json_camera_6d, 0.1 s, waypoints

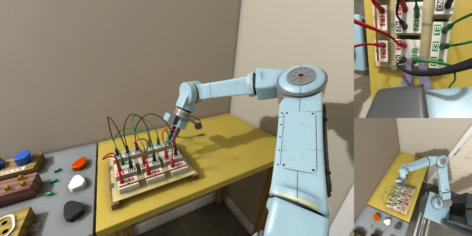R -19 82 627, -39 92 7, -60 -31 74, 10. Camera 426, -4 -91 -41
{"arm": {"position": [-0.019, 0.082, 0.627], "rotation": [-0.701, -0.245, -0.670, -0.599, -0.308, 0.739], "gripper": 0.010}}

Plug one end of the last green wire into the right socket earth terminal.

{"arm": {"position": [-0.030, 0.088, 0.620], "rotation": [-0.675, -0.273, -0.685, -0.616, -0.302, 0.727], "gripper": 0.000}}
